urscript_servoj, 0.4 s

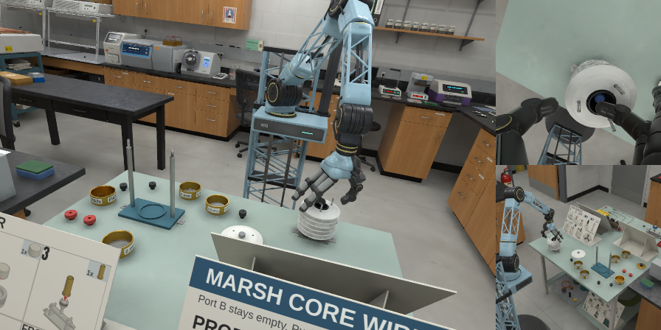R joints -41 37 -23 103 21 46 69, 657 271 134, -3 1 -100, 47 -88 -3, 55, tips 0 -42 165, 30 116 164, 0 36 164, -30 117 163. Torso joints 518. Base. Camera 1526 151 619, -89 -17 -43, -24 96 11
servoj([-0.7135, 0.6438, -0.3978, 1.7973, 0.3651, 0.8002, 1.2055])
rq_move(162)
set_thumb([0.000, -0.042, 0.165])
set_index([0.030, 0.116, 0.164])
set_middle([0.000, 0.036, 0.164])
set_ring([-0.030, 0.117, 0.163])
set_torso([0.518])
set_base([0.000, 0.000, 0.0000])

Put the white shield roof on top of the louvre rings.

servoj([-0.7187, 0.6284, -0.4044, 1.7944, 0.3569, 0.8175, 1.2126])
rq_move(158)
set_thumb([0.000, -0.042, 0.166])
set_index([0.030, 0.124, 0.158])
set_middle([0.000, 0.039, 0.167])
set_ring([-0.030, 0.124, 0.157])
